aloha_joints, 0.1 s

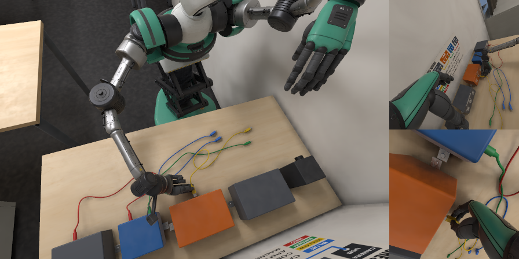R joints 89 55 -73 60 -65 74 -67, 671 -304 798, 36 89 -29, -17 -24 -95, 5, tips 18 54 119, 22 74 128, 4 74 126, -9 33 68, -20 33 62. L joints 130 5 -46 45 81 -97 -6, 595 -11 1220, 4 -7 -100, -61 78 -8, 96, tips 15 12 123, 21 -106 124, 4 -106 125, -13 -107 122, -28 -104 102. Torso joints 127. Base. Camera 740 -381 1516, -36 26 -90, 49 87 6
[2.275, 0.088, -0.810, 0.794, 1.414, -1.697, -0.096, 1.00, 0.015, 0.012, 0.123, 0.021, -0.106, 0.124, 0.004, -0.106, 0.125, -0.013, -0.107, 0.122, -0.028, -0.104, 0.102, 1.554, 0.953, -1.280, 1.053, -1.139, 1.299, -1.170, 0.06, 0.018, 0.054, 0.119, 0.022, 0.074, 0.128, 0.004, 0.074, 0.126, -0.009, 0.033, 0.068, -0.020, 0.033, 0.062, 0.127, 0.000, 0.000, 0.000]

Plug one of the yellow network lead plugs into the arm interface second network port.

[2.275, 0.088, -0.810, 0.794, 1.414, -1.697, -0.096, 1.00, 0.015, 0.012, 0.123, 0.021, -0.106, 0.124, 0.004, -0.106, 0.125, -0.013, -0.107, 0.122, -0.028, -0.104, 0.102, 1.561, 0.934, -1.279, 1.019, -1.136, 1.316, -1.179, 0.00, 0.019, 0.061, 0.115, 0.021, 0.064, 0.126, 0.004, 0.073, 0.126, -0.010, 0.033, 0.067, -0.019, 0.034, 0.063, 0.127, 0.000, 0.000, 0.000]
